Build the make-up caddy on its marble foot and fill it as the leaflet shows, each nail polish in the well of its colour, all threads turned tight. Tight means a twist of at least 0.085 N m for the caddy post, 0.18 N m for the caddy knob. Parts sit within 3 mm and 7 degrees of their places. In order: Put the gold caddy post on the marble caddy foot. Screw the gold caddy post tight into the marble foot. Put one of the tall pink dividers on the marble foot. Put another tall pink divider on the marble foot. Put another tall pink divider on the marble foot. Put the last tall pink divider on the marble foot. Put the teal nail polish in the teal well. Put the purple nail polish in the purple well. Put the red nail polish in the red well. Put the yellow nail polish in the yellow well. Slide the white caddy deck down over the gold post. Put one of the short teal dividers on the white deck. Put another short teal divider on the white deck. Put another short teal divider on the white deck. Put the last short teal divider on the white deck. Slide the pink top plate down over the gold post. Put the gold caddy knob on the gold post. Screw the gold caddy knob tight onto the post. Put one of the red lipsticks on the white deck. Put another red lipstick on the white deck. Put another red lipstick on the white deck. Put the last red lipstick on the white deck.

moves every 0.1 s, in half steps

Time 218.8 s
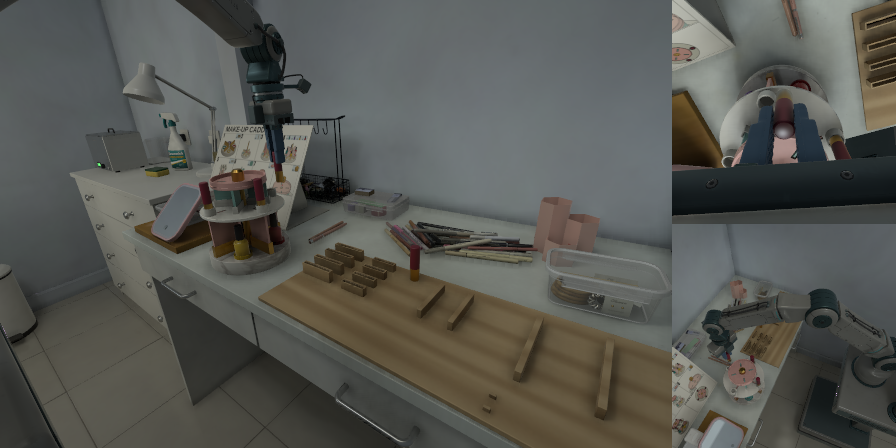C522 R463534436501600500561500421016e436450356

R450516515500490500500
R474514503
hold
hold
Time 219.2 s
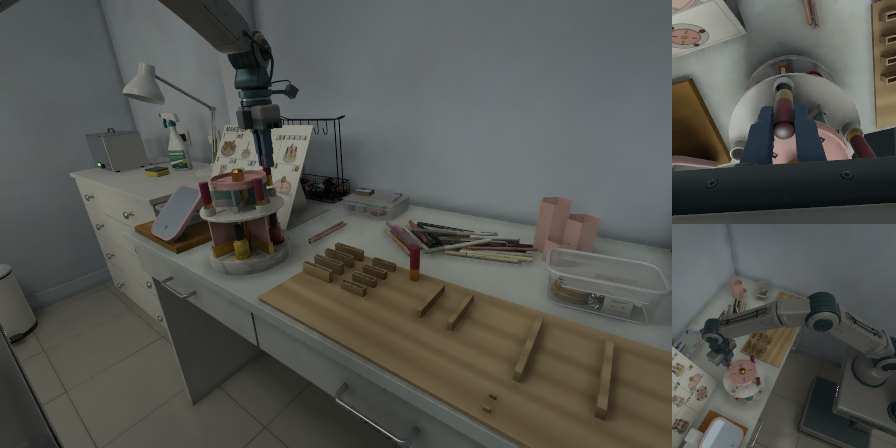C522 R458536437501600500564499423016e433450357

hold
hold
R500500500
R500508500
R500522503
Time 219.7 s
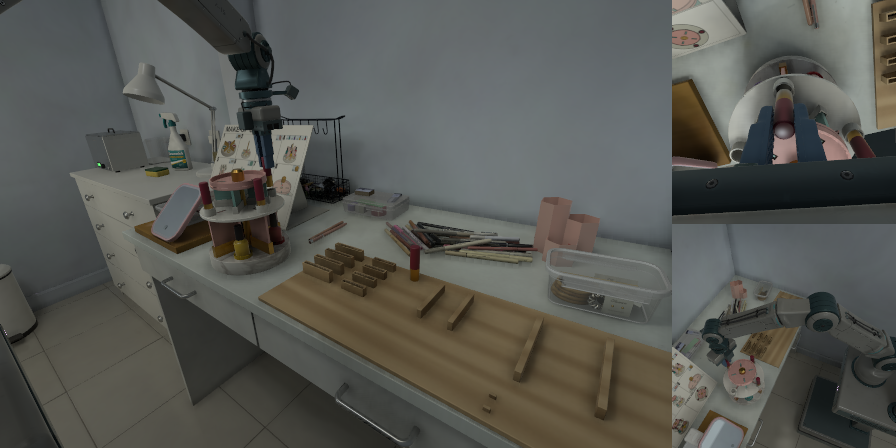C522 R458537437500600500564500423016e433450357

R500530503
R500532500501500502500
R502524499
R500512500
